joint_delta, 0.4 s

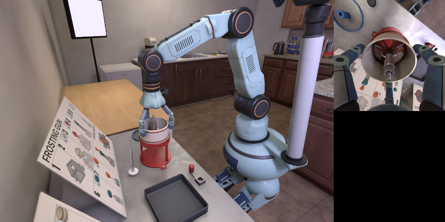R joints -10 8 97 -3 65 -96, 437 73 156, 0 -1 -100, -28 96 -1, 115, tips 0 -66 147, 56 33 147, -56 32 147. Torso joints 190. Base. Camera 492 681 498, -16 -89 -42, -98 18 -2

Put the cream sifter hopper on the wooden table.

R500496493500511500482t500514501i479488500m520488500 B500500500
